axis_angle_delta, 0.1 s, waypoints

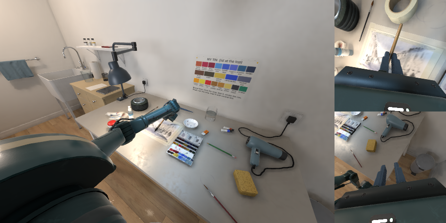R 384 -365 243, 57 42 -70, 65 -76 8, 23. L 633 438 79, 32 53 -78, 18 -85 -50, 9. Base. Head 35 33. Camera 102 51 565, 69 48 -55, 57 -82 0

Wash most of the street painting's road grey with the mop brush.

right position: 0.0 0.0 0.0; rotation: 0.18 0.67 -0.72 0.8
left position: 0.2 -2.0 -0.1; rotation: -0.69 -0.58 0.43 0.7; gripper: 0.0
base: 0.0 0.0 0.0
head: -0.1 0.0
